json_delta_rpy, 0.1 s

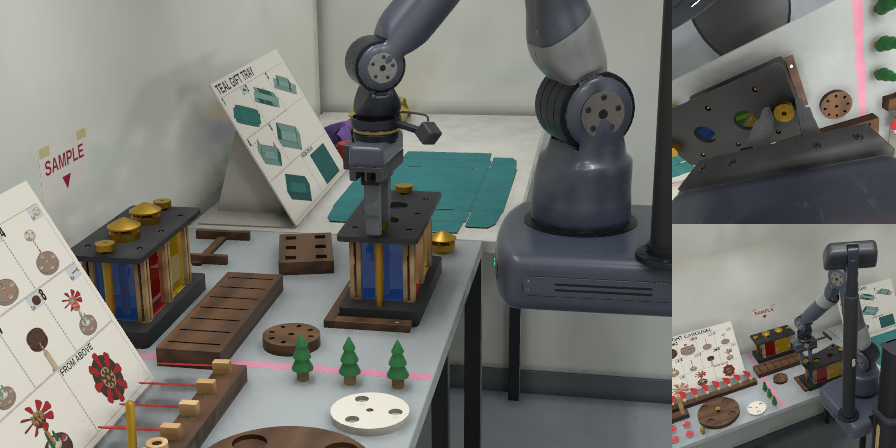R 335 141 150, 0 0 -100, 9 100 0, 35. Base. Camera 36 1616 620, 23 -93 -30, -97 -23 -3

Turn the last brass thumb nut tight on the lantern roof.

{"arm": {"position": {"x": -0.3, "y": 1.0, "z": -0.7}, "rotation": {"roll": 0.0, "pitch": 0.0, "yaw": 6.2}, "grip": 0.20}}
